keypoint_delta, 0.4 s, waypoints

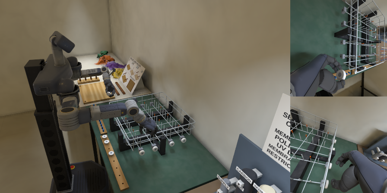R 14 764 967, -14 97 19, 98 12 14, 46, tips 15 17 124, 24 77 126, 6 77 125, -10 40 66, -21 39 60. L -297 794 1516, -13 18 -97, -61 -79 -6, 28, tips 15 -25 124, 24 -68 125, 6 -68 125, -10 -42 56, -22 -42 51. Base. Camera 986, 0 48 88, 100 0 0

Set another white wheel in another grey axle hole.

R500500500495499499504500500t500500500m500499501r500500500l500500500 L494593499593474497555461498t501486497i499507498m500506498r500500500l501501500 B500500500
